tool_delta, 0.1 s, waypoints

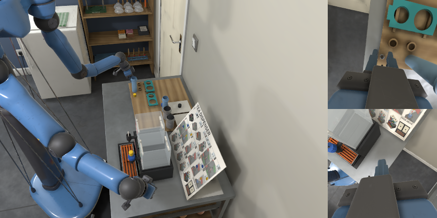R -26 994 538, 31 82 48, 84 0 -54, 0. L -196 1160 1483, 34 94 7, 21 0 -98, 28. Base. Camera 1194, 2 70 72, 100 -3 0

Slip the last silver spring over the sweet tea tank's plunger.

R500500500501501500501 L500501501500499500482 B500501500
